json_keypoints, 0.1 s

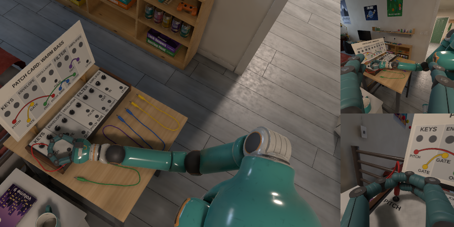R 676 -95 91, 96 29 2, 28 -95 15, 0, tips 0 -7 130, 12 -1 128, -12 11 132. L 326 207 350, 28 -96 -7, -96 -28 -2, 126, tips 0 75 145, 12 -74 147, -12 -74 147. Base. Camera 286 175 1071, 3 -51 -86, -93 -33 15
{"right": {"points": [561.3, -129.3, 88.7, 673.5, -85.5, 89.1, 679.1, -104.5, 92.1], "thumb": [0.0, -7.5, 129.5], "index": [11.5, -0.9, 127.8], "middle": [-11.5, 10.6, 131.9]}, "left": {"points": [292.4, 322.0, 358.0, 256.3, 186.6, 348.2, 396.4, 227.8, 351.1], "thumb": [0.0, 75.2, 145.4], "index": [11.5, -74.1, 146.5], "middle": [-11.5, -74.1, 146.5]}, "base": [0.0, 0.0, 0.000]}

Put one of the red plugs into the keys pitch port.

{"right": {"points": [561.3, -129.3, 84.6, 673.5, -85.5, 85.2, 679.1, -104.5, 88.1], "thumb": [0.0, 10.0, 115.1], "index": [11.5, -9.0, 121.3], "middle": [-11.5, -9.5, 120.2]}, "left": {"points": [292.4, 322.0, 358.2, 256.3, 186.6, 348.4, 396.4, 227.9, 351.3]}, "base": [-0.1, -0.1, 0.000]}
